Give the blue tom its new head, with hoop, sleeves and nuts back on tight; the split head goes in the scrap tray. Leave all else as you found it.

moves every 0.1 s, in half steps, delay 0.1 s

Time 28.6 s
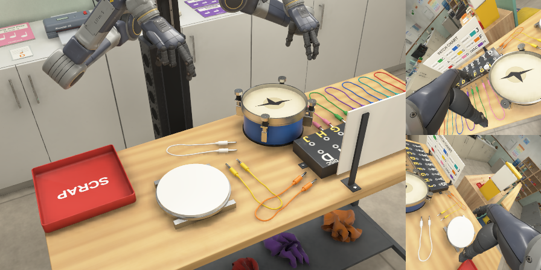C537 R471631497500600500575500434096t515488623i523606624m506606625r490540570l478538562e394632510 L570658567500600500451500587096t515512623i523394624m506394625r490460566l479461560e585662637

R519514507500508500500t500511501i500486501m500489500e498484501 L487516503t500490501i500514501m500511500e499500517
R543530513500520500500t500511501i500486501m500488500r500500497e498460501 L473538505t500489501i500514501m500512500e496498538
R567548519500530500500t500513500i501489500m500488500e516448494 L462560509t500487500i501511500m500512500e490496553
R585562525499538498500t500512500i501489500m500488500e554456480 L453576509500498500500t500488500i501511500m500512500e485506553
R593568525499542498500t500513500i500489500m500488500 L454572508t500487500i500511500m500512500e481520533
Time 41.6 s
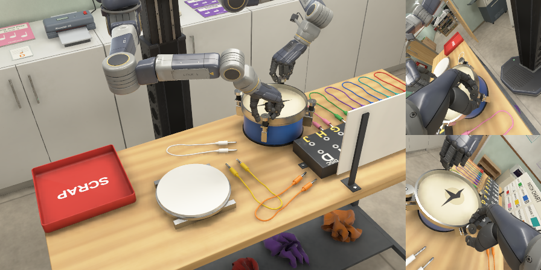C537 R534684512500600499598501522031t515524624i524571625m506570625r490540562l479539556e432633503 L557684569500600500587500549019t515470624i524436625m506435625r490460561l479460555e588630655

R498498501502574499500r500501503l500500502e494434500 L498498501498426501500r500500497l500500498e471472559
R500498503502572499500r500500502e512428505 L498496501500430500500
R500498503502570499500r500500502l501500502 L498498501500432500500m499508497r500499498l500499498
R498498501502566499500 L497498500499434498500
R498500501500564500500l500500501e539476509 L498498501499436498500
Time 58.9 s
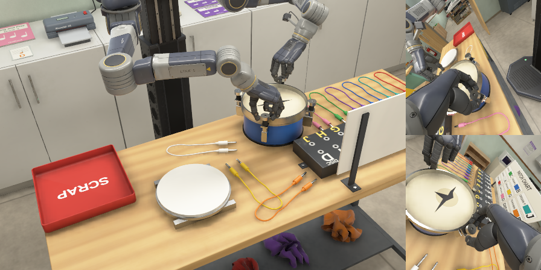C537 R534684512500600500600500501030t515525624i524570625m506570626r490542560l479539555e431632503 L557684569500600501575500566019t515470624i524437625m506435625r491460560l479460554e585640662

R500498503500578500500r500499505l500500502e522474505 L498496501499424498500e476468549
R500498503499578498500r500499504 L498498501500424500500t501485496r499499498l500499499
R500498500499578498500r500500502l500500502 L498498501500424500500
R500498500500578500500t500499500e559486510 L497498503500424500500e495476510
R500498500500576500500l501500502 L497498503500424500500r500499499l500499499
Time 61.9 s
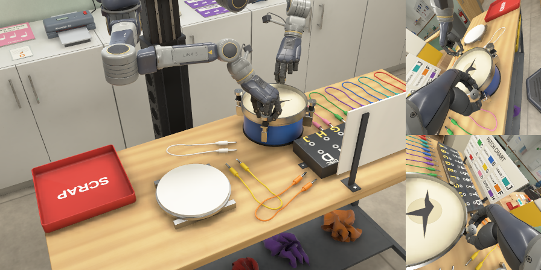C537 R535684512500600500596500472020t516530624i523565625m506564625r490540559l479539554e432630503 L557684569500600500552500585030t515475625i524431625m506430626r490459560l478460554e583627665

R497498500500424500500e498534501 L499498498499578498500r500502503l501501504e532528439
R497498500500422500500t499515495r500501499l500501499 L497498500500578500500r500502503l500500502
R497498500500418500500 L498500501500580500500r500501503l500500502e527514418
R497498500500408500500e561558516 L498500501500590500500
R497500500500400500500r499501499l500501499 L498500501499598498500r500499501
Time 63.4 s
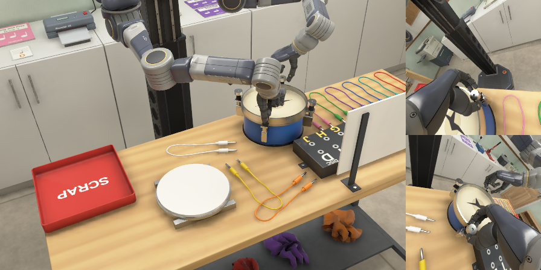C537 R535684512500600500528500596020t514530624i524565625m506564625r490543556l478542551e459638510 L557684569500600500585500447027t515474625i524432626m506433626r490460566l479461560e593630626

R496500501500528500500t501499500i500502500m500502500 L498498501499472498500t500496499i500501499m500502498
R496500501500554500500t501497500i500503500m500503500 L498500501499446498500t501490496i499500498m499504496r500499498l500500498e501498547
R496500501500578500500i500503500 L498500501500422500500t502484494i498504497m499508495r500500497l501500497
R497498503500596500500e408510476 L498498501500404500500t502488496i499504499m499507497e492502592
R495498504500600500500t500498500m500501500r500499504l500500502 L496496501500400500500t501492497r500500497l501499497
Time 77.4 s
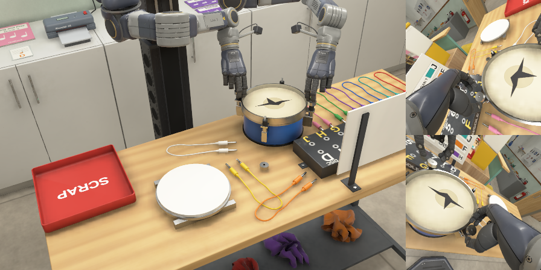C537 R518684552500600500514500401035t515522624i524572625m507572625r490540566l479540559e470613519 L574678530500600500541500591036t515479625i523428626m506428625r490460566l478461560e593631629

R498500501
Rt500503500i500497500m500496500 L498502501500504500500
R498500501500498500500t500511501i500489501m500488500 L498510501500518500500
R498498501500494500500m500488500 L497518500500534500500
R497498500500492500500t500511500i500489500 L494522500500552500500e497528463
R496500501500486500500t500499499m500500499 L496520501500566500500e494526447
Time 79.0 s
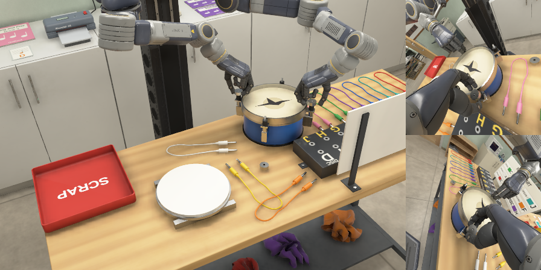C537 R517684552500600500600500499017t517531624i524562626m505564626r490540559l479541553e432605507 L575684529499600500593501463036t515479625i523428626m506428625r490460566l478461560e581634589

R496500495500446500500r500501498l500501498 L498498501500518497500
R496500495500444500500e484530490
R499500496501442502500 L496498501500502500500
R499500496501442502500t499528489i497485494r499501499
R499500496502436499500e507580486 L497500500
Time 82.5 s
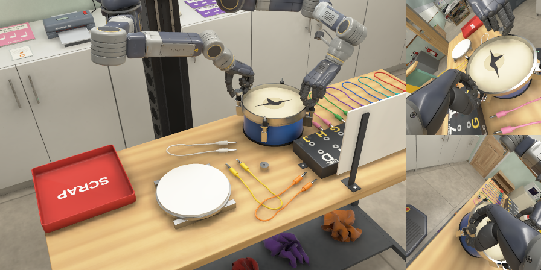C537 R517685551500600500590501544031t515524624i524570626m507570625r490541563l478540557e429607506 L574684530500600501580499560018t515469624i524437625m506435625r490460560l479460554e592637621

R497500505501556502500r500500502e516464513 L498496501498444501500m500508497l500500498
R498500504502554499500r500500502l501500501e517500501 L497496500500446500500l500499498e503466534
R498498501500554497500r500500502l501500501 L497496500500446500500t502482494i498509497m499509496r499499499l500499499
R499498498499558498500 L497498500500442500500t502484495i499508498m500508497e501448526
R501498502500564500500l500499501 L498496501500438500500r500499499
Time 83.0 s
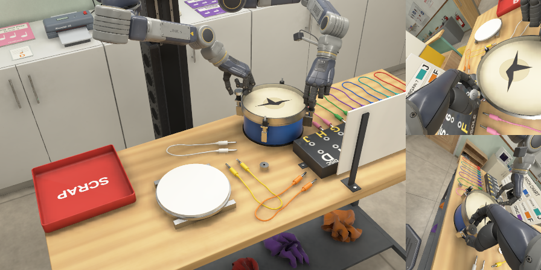C537 R517685552500600500600500494030t515524624i524569625m507570625r490541566l479540559e435603508 L574684530500600500538500592019t515469624i524436625m506435624r490459557l478459551e593628631

R500498503502566499500e559506510 L498496501500436500500r500499499
R498498501499568498500 L498498501500434500500
R498498501499568498500 L498498501500432500500e497474484
R500500503500568500500 L498498501500430500500t502483494i498509497m499509496e502516475
R501500502501568502500 L498498501500430500500m499510496
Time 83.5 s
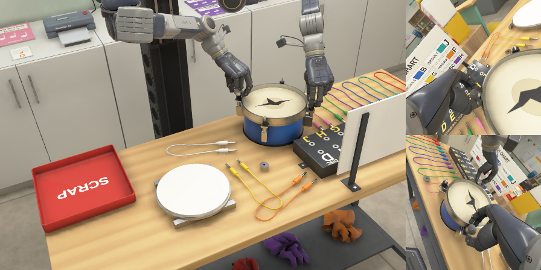C537 R517684552501600500577500436030t515524624i524569625m507570625r490541566l478539560e453605512 L574684530500600500479500598019t515469624i524436625m507434625r490458556l478458551e592618629

R498500501501578502500e574510534 L498498501500422500500
R498500501500592500500 L500498500502408499500t502485495i498508497m500509496
R498498501497584500500 L500498500502396499500m500509497
R497498503498546501500 L500498500500386500500m500508497e474506387
R498500501500514500500 L498496501499400498500
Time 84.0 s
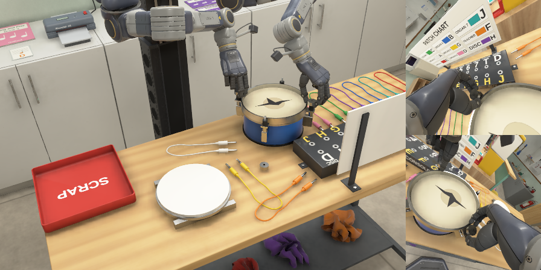C537 R518684552500600500516500401030t515524624i524569625m507570625r490541566l478539560e470609520 L574684529499600500413499549019t516470624i524436625m506435624r490458556l478458551e589618607

R497500500 L498496504500444497500t501482494
L498496504r500499499
hold
Lt502479493i499509497m499510496
Lt502477492i498511497m499511496
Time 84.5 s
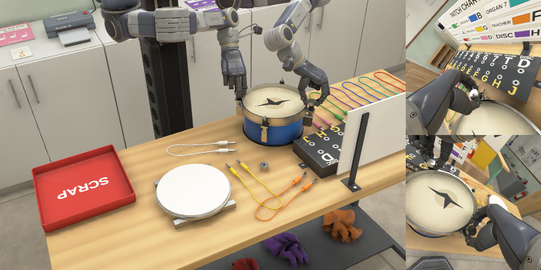C537 R518684552500600500514500401030t515524624i524569625m507570625r490541566l478539560e470610520 L574684529500600499401500516019t516470624i524437624m506435624r490457556l478458551e587620600

Rt500502500i500498500m500497500 Lt501479493i498510497m500510496
R497500503500496500500t500510500i500490500m500489500 L498496504502504499500t500491498i499504499m500504499
R497500503500492500500t500511500i500489500m500488500 L500498503500510500500t500501500i500499500m500499500
R498498501500468500500t500501500i500501500m500499499e475486487 L500498503500532500500t500502500i500498500m500498500e510492531
R497500503500438500500t501507497i499501498m499498497r500500498l501501498 L498498504501562502500t500503500i500497500m500497500
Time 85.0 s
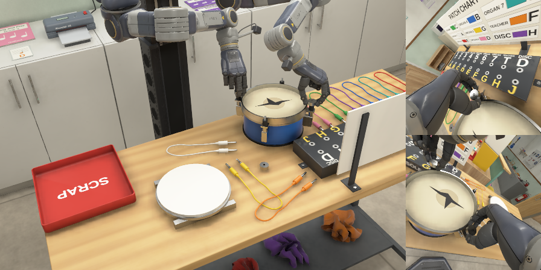C537 R518684552500600500525500403021t515528625i524564626m507564627r490541566l478539560e468608519 L574684529500600500403500526022t517472624i524435625m506434625r490457556l478458551e588619603

R497500503500412500500t501513495i499497498m499495496r500500497l501500497e425480462 L498498504501588502500e523494585
R498498501500396500500t501516495i499494498m499493497r500500497l501500497 L497498503500606500500m500499500
R496498498500400500500t499513496r500500497l501500497e391488459 L497498503499602498500e515502595
R496498498502414499500t499515496i499494499m500491497r500500497 L496498501498588501500e506494571
R496498498502424499500r500500497l500500498 L496498501498580501500e502498551
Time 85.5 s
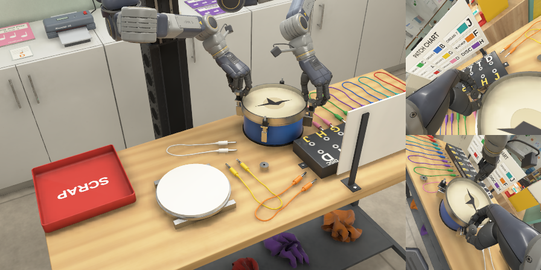C537 R518685552499600500590501456019t517530624i524564625m505565625r490540562l479539555e445604509 L574684530500600501456499590026t516474624i524433625m506432625r490457556l478458551e592618625

R496498498500430500500t498514496r500500497l500500498 L498498501497572500500r500501501l500500501
R497498500500438500500e448482497 L498498501497562500500
R499500498502444499500r500501497l500501498 L498496501498556501500r500500501
R497500497502446499500 L498496501498556501500
R497498497500446500500t498512496i499495498m500492497l500501498e473528487 L498500501500556500500t499501500i500499500m500499500r500501502l501502502e503538495
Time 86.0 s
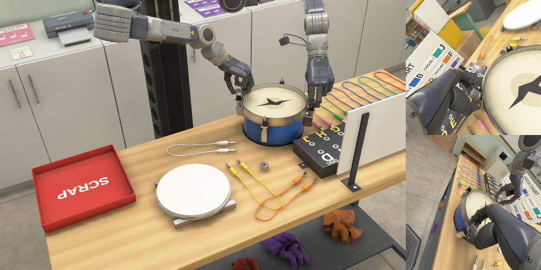C537 R517684552500600500599500513018t516531624i524563625m506565625r490541557l479540552e432602508 L574684530500600500514500599026t516474624i524433625m506432625r490457557l478458552e593625632

R497498497500444500500t498514496i499494498m500491497r499501499l500501499 L498500501500558500500r500500504l500501503
R497500497500442500500 L497498500500560500500t499502500i500499500r500501504l500500503e501536473
R499498498500442500500t497514495r500501499l500501499 L497498500499558498500i500499500r500500504l500500503
R499498498500438500500r500502499 L497498500499562498500r500500502l500500503
R500500497501424502500 L498500501502578499500r500500502e494522434
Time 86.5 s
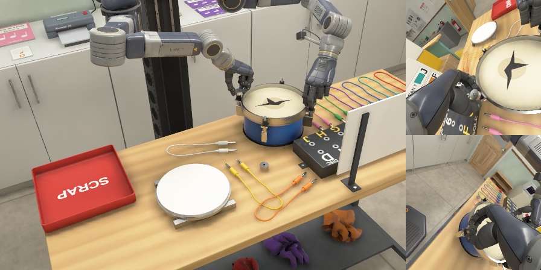C537 R517684552500600499578500562018t516530624i524563625m506565625r490542556l478542551e428620503 L574684530500600500564500577029t515476624i524431625m506431625r490458562l478460557e593635625

R500498497501408502500 L500500500502592499500r500500502
R500498497500394500500e577550510 L500500500500604500500l501500501e480496394
R500500497500386500500 L500500500500614500500r500500502
R500498500500382503500e613510530 L500500500499618498500r500501501l500501501
R500498500500382503500 L497500500500618497500l500501501
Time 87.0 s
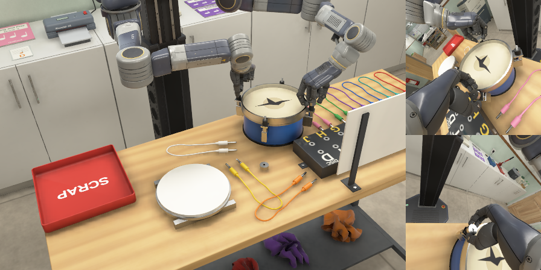C537 R517684551501600500491500600018t516531624i524564625m506565625r490543556l478542551e450632506 L575684529499600499599501489030t515476624i524431625m506431625r490459565l479460558e586634597

R501498502498414501500e585492535 L498496501502584499500r500501501e451478415
R500498503498462501500t496513496 L497494503502536499500
hold
hold
R500498503498504501500i499495499m500492497 L501500502500496497500t500499500
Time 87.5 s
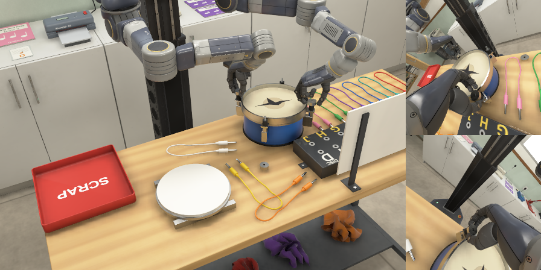C537 R517684551500600500454500589019t515530624i524563625m506565625r490543556l478542551e460631510 L574684529500600500588500453030t515476624i524431625m506431625r490460566l478461559e580631587

R500498503498514501500t499506499i500498500m500496499 L501500502500488500500t500491500i500509500m500509500
R500498503500540500500t500499500i500501500m500501500 L500500503500460500500t500489500i500511500m500511500
R500498503500568500500t500498500i500502500m500501500e442508476 L498500504500432500500t500492500i500508500m500507500
R498500501500594500500t500497500i500503500m500502500e416500470 L498500504499406498500t501495498i499500499m500500498r500500499e544518591
R498500501500610500500t500497500i500503500m500502500 L500502503499390498500t503488496i498501498m500502497r500500497l501500498e544516610
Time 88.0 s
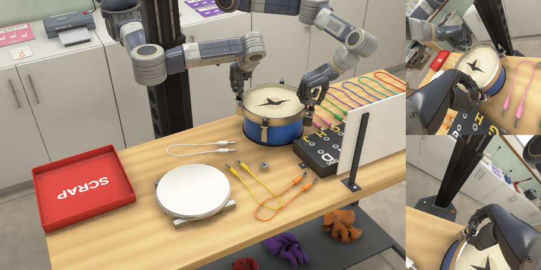C537 R518684551500600500500500600024t514528624i524567625m506567626r490543556l478542551e448632506 L575684529501600500600499498021t514472625i525436626m506435626r490460566l478461559e587634600

R497498503500614500500 L500500503500386500500t504484494i498505497m500506496
R495498504500610500500m500502500e414456489 L497498503498388501500t504486496r500500497l501500497e523506610
R495498504502594499500r500500503l500499501 L495498504498404501500t503486496i499510498m499509497r500500497
R497498503502576499500t501499500i500501500r500499504l501498505e464432504 L495496504498422501500r500500497l500500498e506480566
R498498501502566499500r500497507l500499504 L496498501498432501500r500500497l500500498e505456546
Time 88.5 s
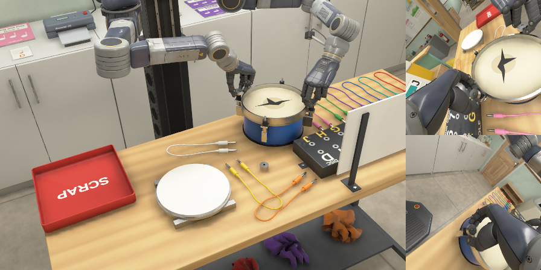C537 R517684552500600500580500560028t515526624i524568625m506570626r490543558l478540552e429619503 L575684530500600500561500579019t514470624i524435625m506435625r490460561l479461555e593634625

R498500501500564500500t500499500m500500499r500498504l501499506 L497498503500436500500t503485496r500500497l500499498
R495500504500562500500r500500503e515426521 L497498503499440498500
R495498504500558500500r500500502l501499504e513470510 L497498503499442498500r499499498l500499498
R498498504502556499500r500500502l500500502e513520494 L497498503500442500500
R500498503502558499500r500500502l500500501e518556484 L496498501500442500500e493460492
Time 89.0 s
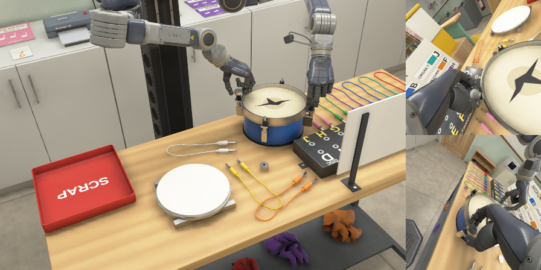C537 R517684552499600500600501508029t515525624i524569625m506570625r490541564l479539559e431607506 L574684530500600500509500600019t515469624i524435626m505436625r490459558l479459552e592618631

R500498500499562498500r500500501e532560488 L496500501500440500500i498509497r500499499l500499499e501500489
R500498500499566498500r500499501 L496500501500436500500e504528480
R501498502499568498500 L498498501500432500500
R501500502500576500500 L498498501502424499500t504485495r500499499l500500499
R498500501500590500500e603506530 L497500500502410499500
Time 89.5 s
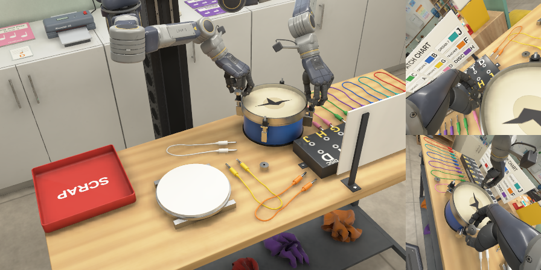C537 R518684552500600500585500448029t515525624i524569625m506570625r490540566l479539559e446616506 L574684530499600500449499586019t515470624i524435625m505436625r490458556l478458551e592619624

R498498501500602500500 L497498500502398499500
R498500501500610500500e611498555 L499498498500388500500
R498500501500606503500e594462564 L499498498500394497500
R498498501498566501500e553462544 L498498501500436497500t502484495m501505498r500499500
L498498501502478499500
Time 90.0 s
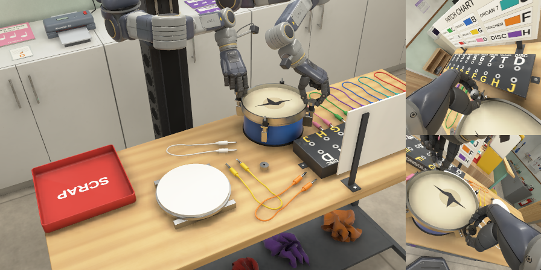C537 R518684552500600500515500401029t515525624i524569625m506570625r490540566l479539559e470612519 L574684529500600500402500518019t516471624i524436625m506437624r490457556l478458551e587619601

hold
hold
R498500501500496500500t500504500i500495500m500496500 L498498501500504500500t501488497i499506499m500504499
R498500501500488500500t500511500i500488500m500489500 L498498501500512500500t500497500i500502500m500501500
R497498500500462500500m500489500 L498498501500538500500t500501500i500499500m500499500
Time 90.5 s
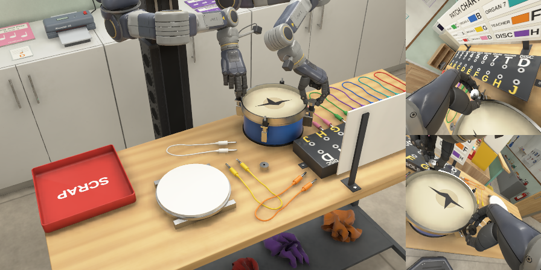C537 R518684552500600500518500402021t515528624i524564626m506566625r490540566l479539559e470611519 L574684530500600500402500520020t516471624i524435626m506436625r490457556l478458551e587619601

R497498500500432500500t500501499i499500499m500501499e446480470 L498500501498568501500t500502500i500498500m500498500e518494564
R496500501501408502500t501508497i498500499m500499498r500500498l500500498 L496500501498592501500t500503500i500497500m500496500
R494500502500396500500t501515495i498497498m500496497r500500497l501500497e394484454 L497498503500604500500i500497500e521504601
R494498500499404498500t500515496i499494498r500500497 L496498501500598500500e513502589
R496498498500416500500t499516495i499492497m500492497r500500497l501501497 L496498501498584501500m500499500r500500503l500501501e504492566
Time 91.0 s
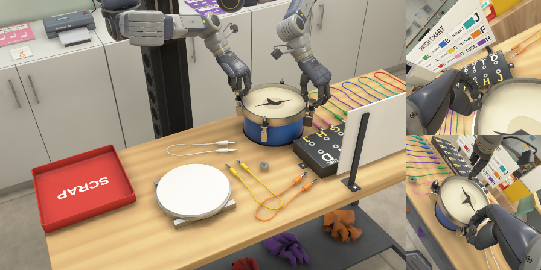C537 R518684552500600500583500445019t517530624i523564625m506565625r490540563l479539557e448607509 L574684530500600501446499584028t516475624i524431625m506432625r490457556l478458551e592619623

R496498498500424500500i499491497r500500497 L497498500498576501500t499501500m500499500r500501504l501502505
R496498498502430499500t498515496r500500497l500500498e430498489 L500496500498568501500m500499500l501501504
R496498498502438499500r500500497l500500498e448478500 L498498501497562500500
R496498498502442499500 L498498501499558498500r500502504l500500502
R497500497500444500500i499492498r500501498l500501498e477494501 L497498503500558500500r500502504e503542500
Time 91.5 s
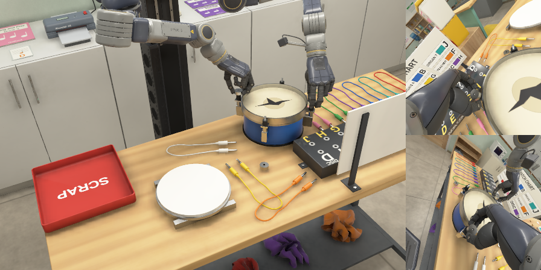C537 R517684552500600500600500505018t516531624i524563625m506565625r490540559l479540553e432604507 L575684530500600500506500600029t515476624i524431625m506431625r490459561l478460555e593624632

R499500496500446500500e477532488 L497498500500558500500r500501504l500500502e502538490
R499498496500444500500e475576477 L497500500500558500500l500500502
R497498497503442500500t498515495r500501499l500501499 L497500500500558500500r500500502
R499500498503442500500 L497500500499558498500l500500501
R500500497500434500500 L498500501499566498500l501500501e497522450
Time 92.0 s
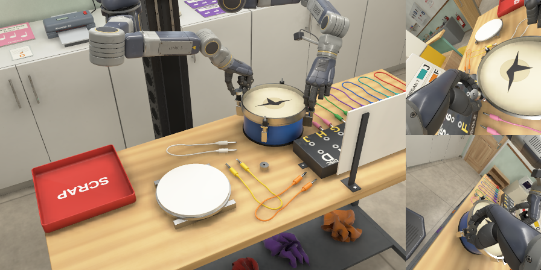C537 R517684552500600500583500555018t516531624i524563625m506565625r490541557l478541551e428620503 L574684530500600500557500582029t515476624i524431625m506431625r490460566l478460558e593634627

R500498497500418500500r499501499 L498498501502582499500
R500500497501404502500e562562505 L500498500502596499500e486504404
R500500497501392502500 L499502498500608500500l500501501
R502500499501384502500e609520522 L500500500499616498500e463488377
R500500500501380502500t497514495r500501499 L498500501500618497500
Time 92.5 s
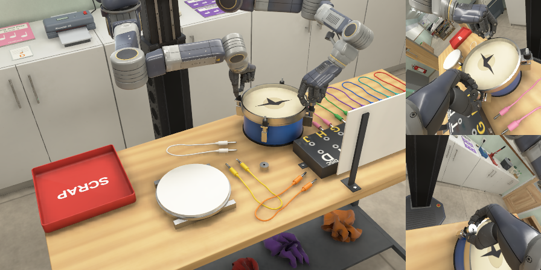C537 R517684551500600500507500600018t516531624i524563625m506565625r490542556l478542551e446633505 L575684530499600500600501505029t515476624i524431625m506431625r490460566l479461559e588635602

R500498500500388500500e608492539 L498496501500612497500e443472388
R501498502500430500500 L498496501502570499500
R500498503 L498496501502524499500
R500498503498496501500
hold
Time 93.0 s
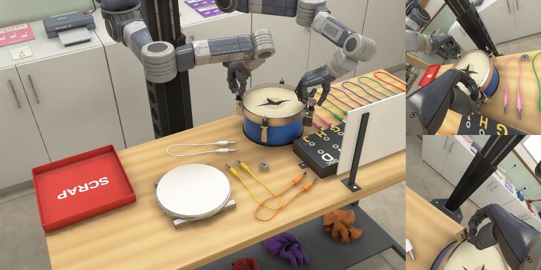C537 R517684551501600500455500589018t515531624i524563625m506566625r490543556l478542551e460632510 L575684529499600500588500453029t515476624i524431625m506431625r490460566l479461560e580632587

Rt498511497i499494498m500493498 Lt500495500i500505500m500503501
R500498503501504502500t499504499i500498499m500498499 L498498501500496500500t500488500i500512500m500511501
R500498503500514500500t500499500i500501500m500501500 L498498501500488500500m500511500
R500498503500540500500t500498500i500502500m500502500 L500500503499462498500t500496498i499501499m500501498
R500500503500568500500t500497500i500503500m500503500e442506476 L500502503499432498500t501489496i498503497m499503496r500500497l500499498
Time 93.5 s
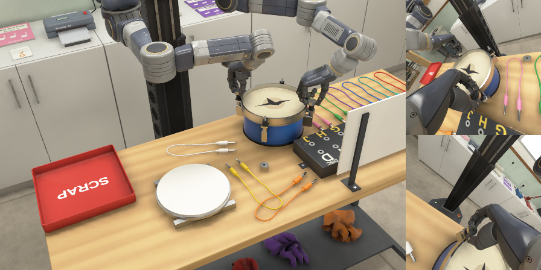C537 R517684551500600500468500595022t515529624i524565625m506568625r490543556l478542551e457633509 L575684529500600500594500465020t514471625i525437626m507435627r490460566l479461560e582633590

R498500501500592500500t500497500i500503500m500503500 L500502503500406500500t503483493i498506496m499507495l501500497e543518590
R497498503500610500500m500501500 L498498504500390500500t503485495r500500497l501499497
R494498502502614499500m500499500e400482475 L497498503500386500500t503485496i499509498m500510497r500500497l501499498e534514616
R494498502502608499500t500499500i499502500m500499500r500499502l500499501 L497496503500388500500r500500497l500500498e524498608
R495498504502592499500t500499500r500498506l500499503 L497496503497404500500i498509498m500509497r500500497l500500498
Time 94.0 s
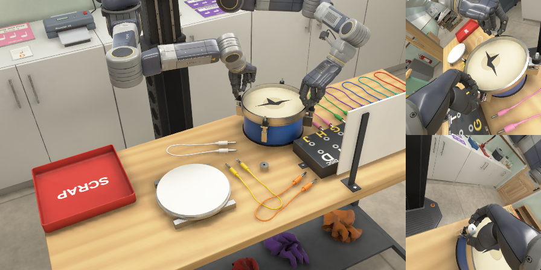C537 R517684551500600500560501580027t515526624i524568625m506569625r490543556l478541551e432628503 L575684530500600501582499558019t514469624i524436625m506435625r490460561l479460556e592635618

R498498504502576499500t500499500e466436503 L497498503497424500500
R498498501500568500500t500499500l501498504e489412512 L498498501498432501500r500499497l500499498e505460546
R498500501500564500500r500500502l501498503e505394522 L498498501498436501500
R497500503500560500500r500500502l501499503e515416524 L497498503499440498500
R498498504500558500500r500500502e516470510 L498498501500442500500r499499498l500499498
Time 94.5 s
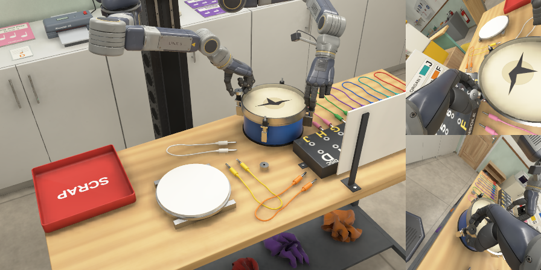C537 R517684552499600500596501529029t515525624i523570625m506569625r490541563l479539557e430605507 L574684530500600500530500595019t515469624i524436625m506435625r491459558l479459553e593625631

R498500504502558499500r500500502l500500502e512524492 L498498501500442500500
R498500501500558497500r500500502l500500502e518556484 L498498501500442500500e493460495
R500498500499562498500e534558487 L497498503500438500500r500498499e499502490
R503496500500568500500r500499501 L497498503500432500500e504530480
R503498503500570500500 L498498501500430500500
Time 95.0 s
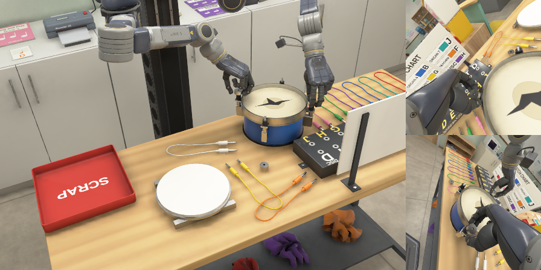C537 R517684552500600500596500472029t515525624i523570625m506569625r490541566l479539559e437614505 L574684530500600500474500597019t515469624i524436625m506435625r490457556l478458551e592619629

R500498503500578500500 L498498501500422500500
R498500501500592500500e604506532 L498498501502408499500
R500500500500604500500e614492547 L498498501502396499500
R500500503498612501500e615488560 L500498500500388500500
R500498503498602501500e591476559 L500498500500398500500
